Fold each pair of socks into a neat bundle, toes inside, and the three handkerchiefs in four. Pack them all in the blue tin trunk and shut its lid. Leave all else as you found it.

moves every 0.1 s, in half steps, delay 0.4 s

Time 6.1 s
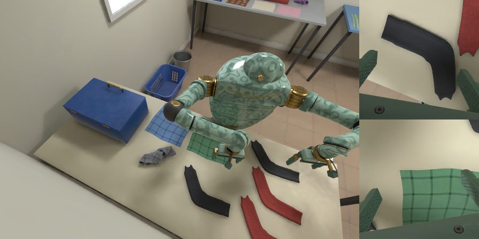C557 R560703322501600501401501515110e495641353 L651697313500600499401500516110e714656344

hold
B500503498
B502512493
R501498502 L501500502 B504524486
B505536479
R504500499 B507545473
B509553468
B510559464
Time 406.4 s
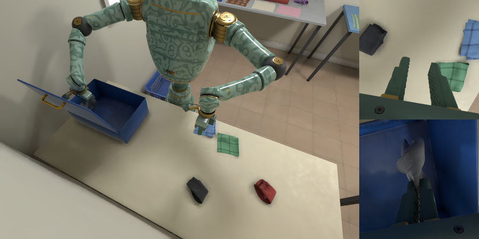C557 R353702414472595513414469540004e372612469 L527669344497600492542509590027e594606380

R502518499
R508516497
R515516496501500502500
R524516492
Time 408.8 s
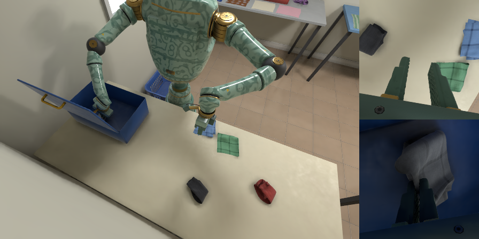C557 R376727404465592517417461539004e390629449 L527669344497600492542509590027e593606380

R511520494
R508516497500500503500
R504510499
R503504500
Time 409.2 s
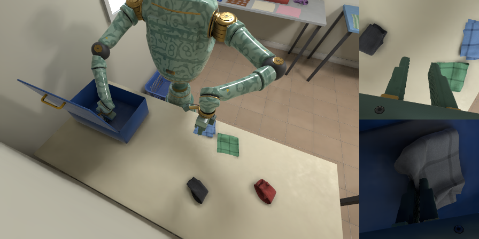C557 R379732402463591518417459539004e396634446 L527669344497600492542509590027e594606380

R501502502
hold
hold
R502498499500500500528
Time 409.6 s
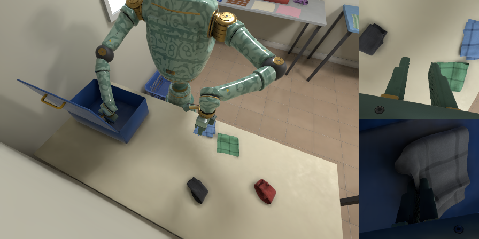C557 R381735401462591518418458539004e399637445 L527669344497600492542509590027e594606380

R504498499
R509498495
R512498496
R515498493
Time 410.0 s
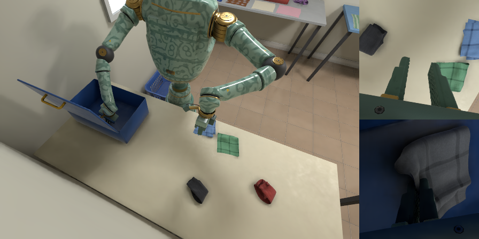C557 R381735401462591518418458539018e399637445 L527669344497600492542509590027e594606380

R517498492
R519500492
R524500492499500498500
R525498490
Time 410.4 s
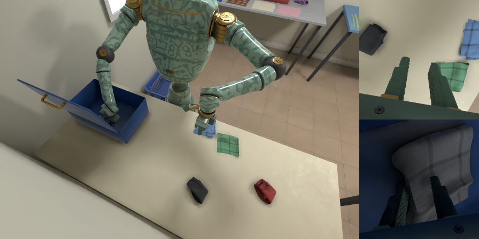C557 R383735400462591518418458539032e401637444 L527669344497600492542509590027e594606380

R523496490500500497500
R518492494498500494500
R516484498494500489500e472476504
R512466499493500485500
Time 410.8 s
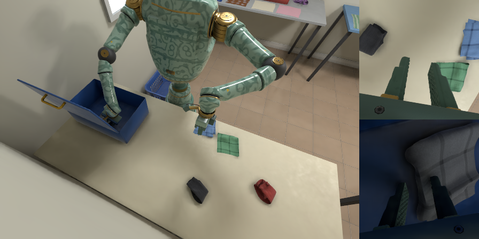C557 R388735398462591517418459539032e403637443 L527669344497600492542509590027e594606380

R508450501494500482500
R502440506494496482500
R497436510494494482500
R491432515495492484500
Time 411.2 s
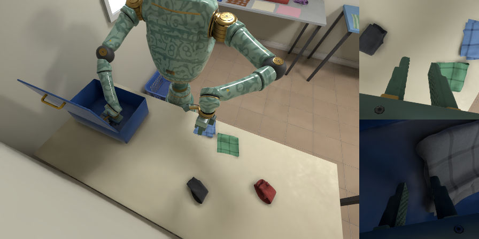C557 R391732397467593515416464540032e401635443 L527669344497600492542508590027e594606380

R485428519495492484500
R486426524495492484500
R488426524495492484500
R493428523496488485500
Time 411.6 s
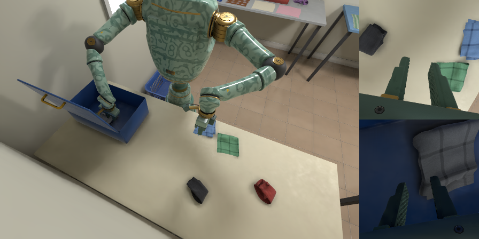C557 R391720398479597509411477539032e389626449 L527669344497600492542508590027e594606380

R497428525497484487500
R500430526499482488500
R501434527499482488500e476462544
R501446524498484491500
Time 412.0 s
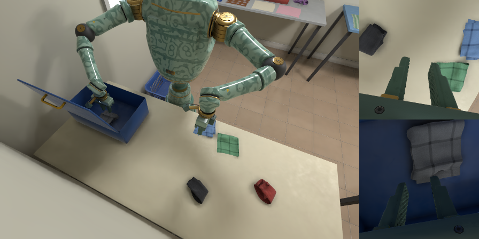C557 R389704403490599504406489533032e377616460 L527669344497600492542508590027e594606380

R501462517498488494500
R502482509
hold
R500500500502500499500
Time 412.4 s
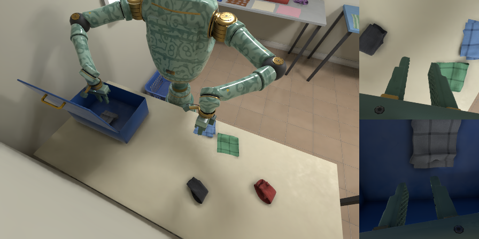C557 R389689408498600500402498520032e370607472 L527669344497600492542509590027e594606380

hold
hold
hold
B499504500
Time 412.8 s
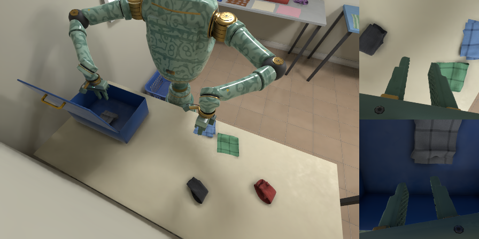C557 R389687409500600500401500517032e369606474 L527669344497600492542508590027e594606380

B497511500
B494519500
B491526500
R506496501 B489533500
B488539500
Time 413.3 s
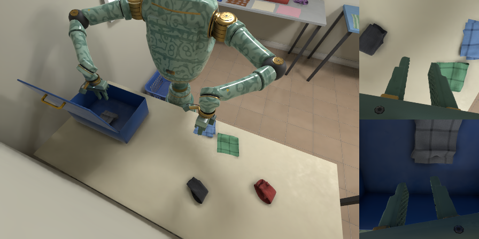C557 R389687409500600500401500517032e370606474 L527669344497600492542508590027e594606380

B487542499
B486545499
B486547500
B486546500
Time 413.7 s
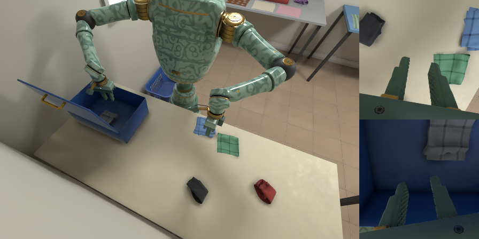C557 R400687408500600500401500517032e381606473 L538669343497600492542508590027e605606378

B486544500
B487542500
B488537500
B490532500
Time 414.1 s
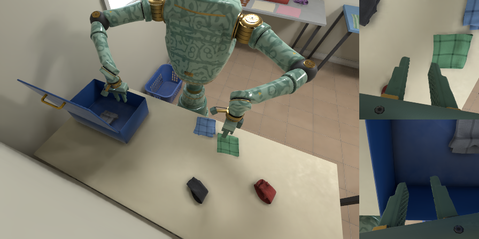C557 R422687405500600500402500517032e405606469 L561669340497600492542509590027e629606375

B492525500
B495517500
B497509500
hold
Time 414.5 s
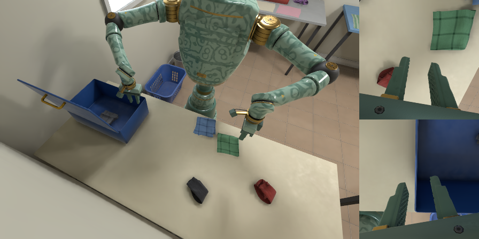C557 R438687403500600500402500517032e419606468 L576669338496600492542509590027e642606373

hold
hold
hold
hold
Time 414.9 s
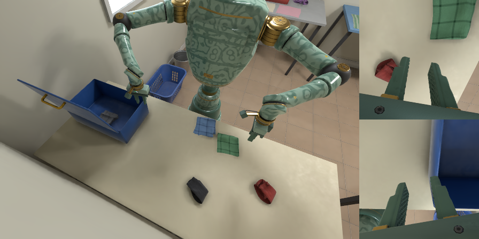C557 R447687402500600500402500517032e427606466 L585669336496600492542509590027e651606372

R516500501501494502518
R532502503501486502500
R550504502501476502500
R561506503504472502500
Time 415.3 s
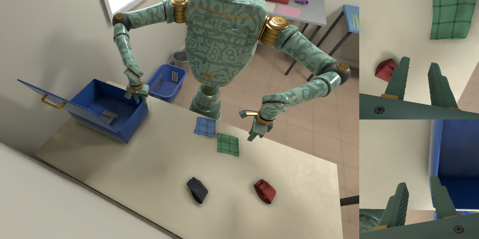C557 R446687402500600500402500517032e427606466 L584669336497600492542508590027e651606372

R568508503504470502500
R571510503502470503500
R571512503502470503500
R572514505502468503500
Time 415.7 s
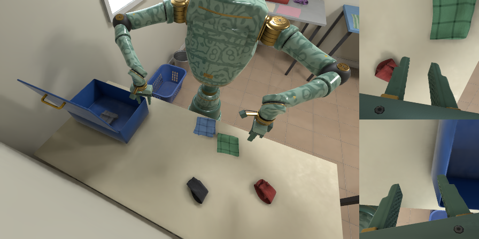C557 R452687402499600501400499508050e428606464 L584669336497600492542508590027e651606372

R572516505504468502500
R572516505504470502500
R572518502502470503500
R574520503502470503500
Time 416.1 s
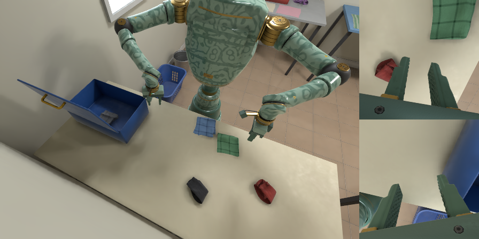C557 R467689402496600503401497486050e431608456 L584669336497600492542508590027e651606372

R574520503504470502500
R574520503504470502500
R574520503502470503500
R576522504502470503500
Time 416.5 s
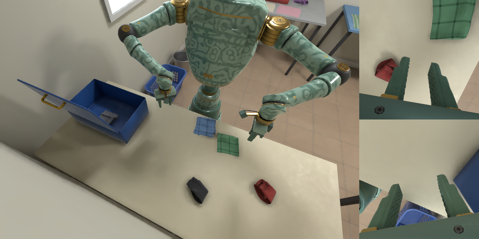C557 R484694402493600504408495461050e439612444 L584669336497600492542508590027e651606372

R578522503504470502500
R581526503505470503500
R584528503505472503500
R589532504504472502500
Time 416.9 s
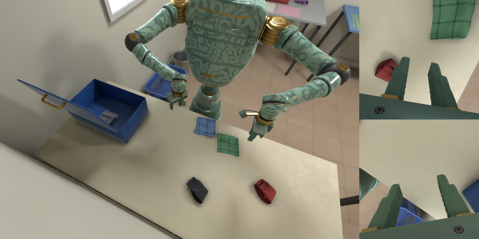C557 R498698403490599505418495444050e447615436 L584669336497600492542508590027e651606372

R589534504504472502500
R586536504504472502500
R582538504504474502500
R575540505504474502500
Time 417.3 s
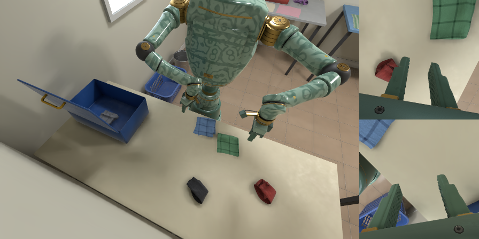C557 R517704403486599507433496425050e465622425 L584669336497600492542508590027e651606372

R565540505504476502500
R556540507503478500500
R549544507501482502500
R542544508501486502500
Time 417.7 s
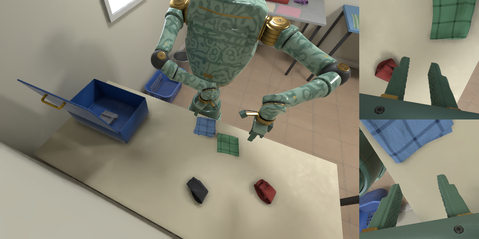C557 R535712404483598507450498413050e483630420 L584669336497600492542508590027e651606372

R531534507500490500500
R519524505500492500500e521526514
R508512504
hold
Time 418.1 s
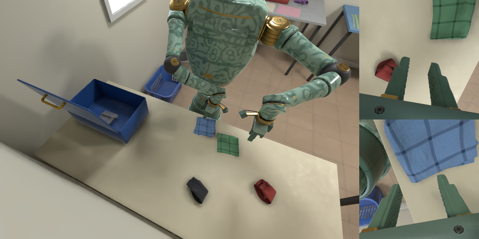C557 R545720405481598507462500407050e493635421 L584669336497600492542509590027e651606372

hold
hold
R500510500497500500500
R501522502496500501500
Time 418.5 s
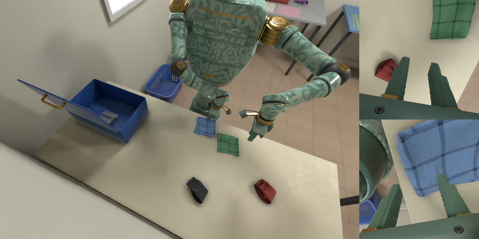C557 R550726406480598507468500405050e499641424 L584669336497600492542509590027e651606372

R502532503494500502500e510528520
R502536503494500502500e511536527
R500532500496500501500e510530523
R500526500
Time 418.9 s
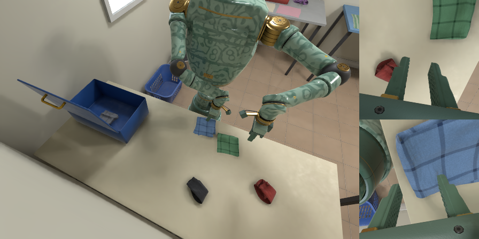C557 R550728406480598505468498405050e500642424 L584669336497600492542509590027e651606372

R500522500497500500500
R498520501
R500516500
R501512502
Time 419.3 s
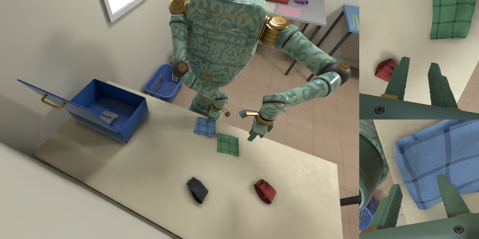C557 R550734406479598503468496405050e502647428 L585669337497600492542509590027e651606372

R501506502
R500502500e502508506
R500502500e501508507
Re501506504
